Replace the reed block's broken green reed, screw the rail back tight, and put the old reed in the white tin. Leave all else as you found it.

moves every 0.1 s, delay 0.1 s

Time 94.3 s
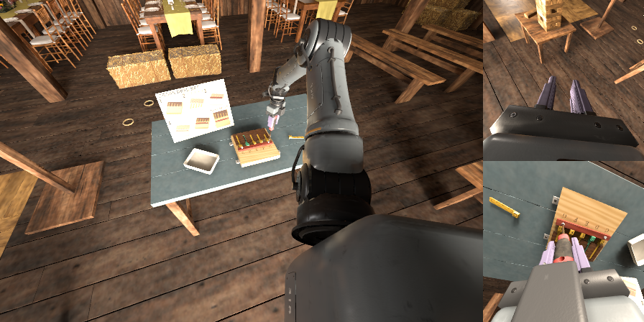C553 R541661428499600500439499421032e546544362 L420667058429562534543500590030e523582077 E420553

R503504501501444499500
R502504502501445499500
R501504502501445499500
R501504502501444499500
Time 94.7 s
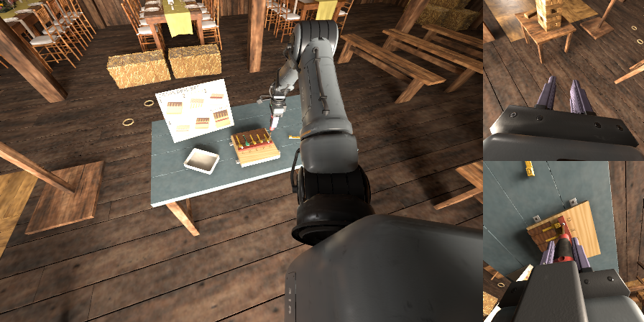C554 R541661428499600500518500402032e539544363 L420667058429562534543500590030e523582077 E420553

R500504502501444499500
R499504501501444499500
R499504501501444500500
R499504500500444500500
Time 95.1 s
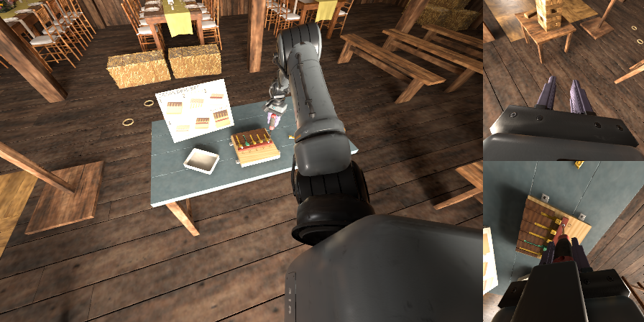C554 R541661429500600500586500449032e531547363 L420667058429562534543500590030e523582077 E420553

R498502500500449499500
R499493499500468499500
R501484499500492499500e491494497
R501482500500521499500e497489496
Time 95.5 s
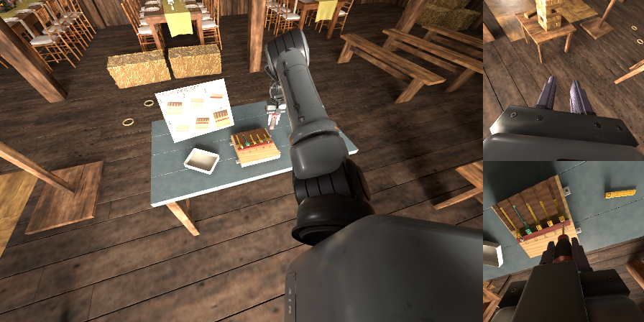C554 R541660430499600500599501515032e526549364 L420667058429562534543500590030e523582077 E420553

R501487500500545500500e507486496
R502494498500554500500e515485497
R502498498500555500500
R501500498500556500500
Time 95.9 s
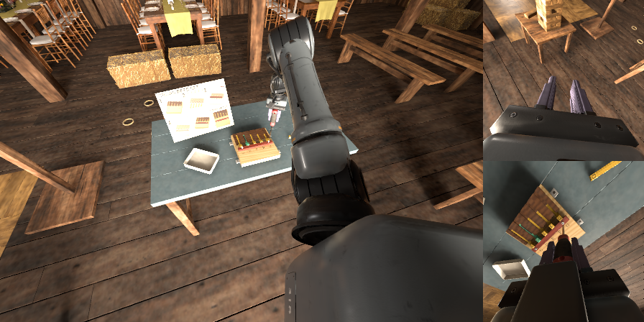C554 R541654429500600500592500461032e528543362 L420667058429562534543500590030e523582077 E420553

R501500498500556500500
R500500497500555500500
R499500497500555500500
R499500498500555500500
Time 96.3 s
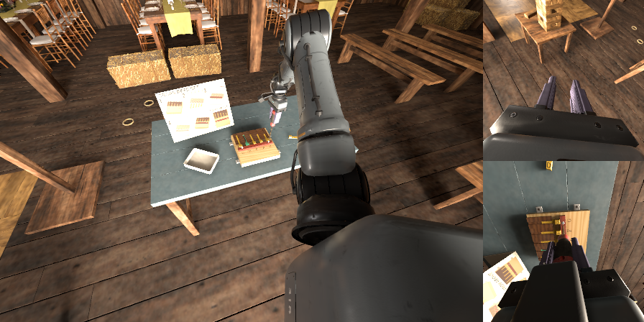C554 R542654428500600500531500405032e535540361 L420667058429562534544500590030e523582077 E420553

R499500498500555500500
R499500498500556500500
R498500498500556500500
R497500499500555500500
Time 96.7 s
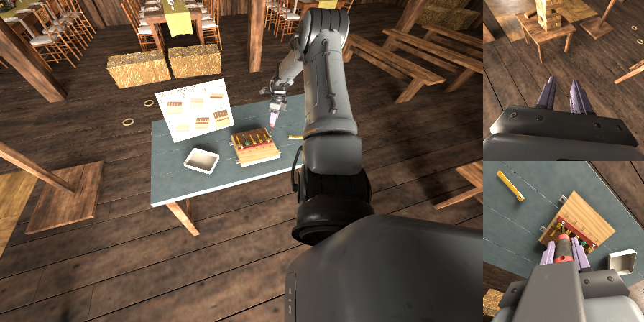C554 R541654427500600500449500414032e543539360 L420667058429562534543500590030e523582077 E420553

R497499500500553500500
R498499500500545500500
R499500500500533500500
R499500500500518500500
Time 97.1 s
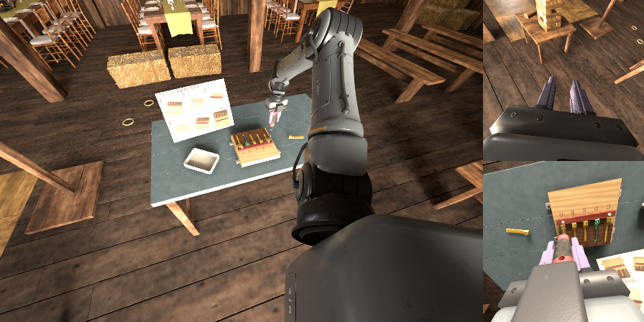C554 R540654427500600500403500476032e549540360 L420667058429562534543500590030e523582077 E420553

hold
hold
hold
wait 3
R500511500
